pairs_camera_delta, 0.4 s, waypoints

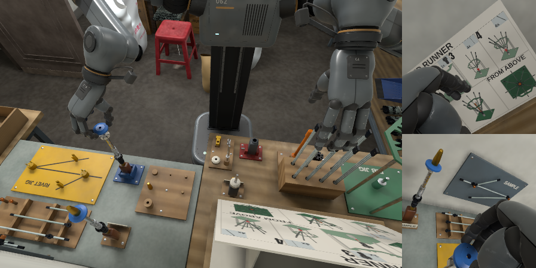R -278 -16 606, 1 59 80, -68 59 -43, 32, tips 16 20 123, 26 69 125, 6 69 125, -14 43 57. L 239 -29 444, 1 58 82, 8 -81 57, 96, tips 17 13 122, 29 -106 123, 6 -107 125, -18 -107 121. Base. Camera 778, -1 -58 -82

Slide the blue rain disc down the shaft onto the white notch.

R: position x=+0 y=+7 z=+9 rotation rx=-0.6 ry=+0.4 rz=-0.3 grip=-15 thumb thumb_x=+2 thumb_y=+13 thumb_z=-3 index index_x=-1 index_y=-7 index_z=-1 middle middle_x=+0 middle_y=-6 middle_z=-2 ring ring_x=+0 ring_y=+0 ring_z=+0 | L: position x=+0 y=+0 z=+0 | base forward=+0 left=+0 turn_left=+0.0
